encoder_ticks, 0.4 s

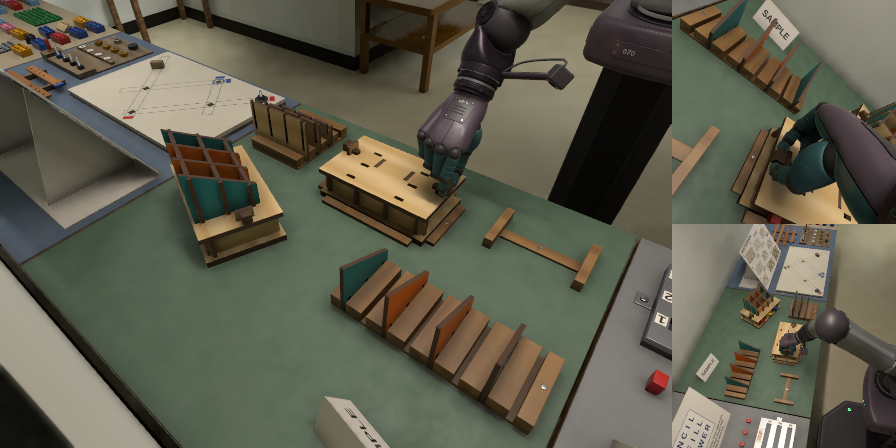R joints -7 53 -42 116 -60 -45 57, 503 -159 857, 2 0 -100, 100 0 2, 8, tips 15 31 124, 15 63 126, 7 45 63, -10 43 56, -22 42 51. Torso joints 713. Base. Camera 1015 41 1277, -55 -47 -69, -63 78 -2
1971,2647,1571,3363,1367,1537,2694,8,15,31,124,15,63,126,7,45,63,-10,43,56,-22,42,51,713,0,0,2048

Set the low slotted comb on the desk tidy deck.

1970,2647,1570,3363,1367,1537,2694,15,15,26,124,15,69,125,7,44,70,-10,41,63,-21,40,58,713,0,0,2048
